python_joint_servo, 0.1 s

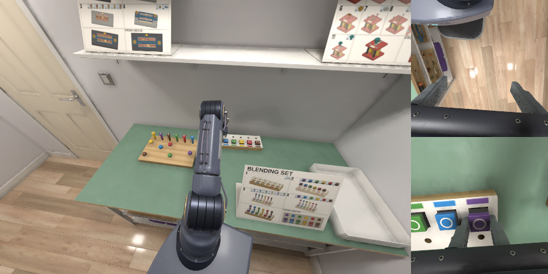R joints 68 45 -17 66 12 43 -13, 188 -760 866, 4 -13 -99, 95 31 0, 33. L joints -7 -8 7 127 -20 67 23, 278 208 1109, 0 0 -100, 0 100 0, 110. Torso joints 590. Base. Head -67 46. Camera 3 -77 1606, 27 -64 -72, -92 -39 0
right.servo_j([1.190, 0.792, -0.292, 1.154, 0.211, 0.745, -0.224])
right.gripper.move(0.033)
left.servo_j([-0.127, -0.141, 0.120, 2.221, -0.350, 1.172, 0.400])
left.gripper.move(0.110)
torso.move(0.590)
base.move(0.000, 0.000, 0.000)
head.move(-1.171, 0.797)

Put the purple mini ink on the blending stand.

right.servo_j([1.191, 0.801, -0.290, 1.152, 0.213, 0.738, -0.224])
right.gripper.move(0.022)
left.servo_j([-0.127, -0.141, 0.119, 2.221, -0.350, 1.172, 0.399])
head.move(-1.169, 0.797)
